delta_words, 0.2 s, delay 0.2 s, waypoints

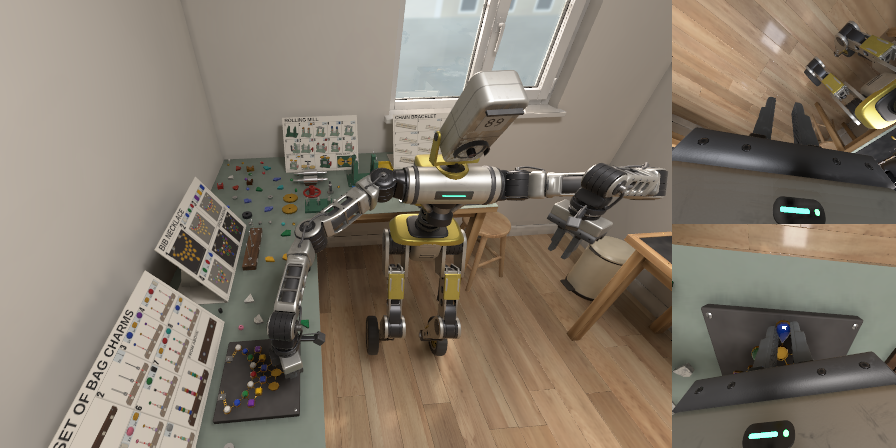R -131 842 409, 0 100 0, 38 0 -92, 19. L 576 559 580, -1 100 0, -47 -1 88, 24. Base. Camera 877, -1 63 78, 100 1 0

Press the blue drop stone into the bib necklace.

R left 1 down 14 tipaway 0 close 10 L left 1 near 1 ccw 1 B500500500
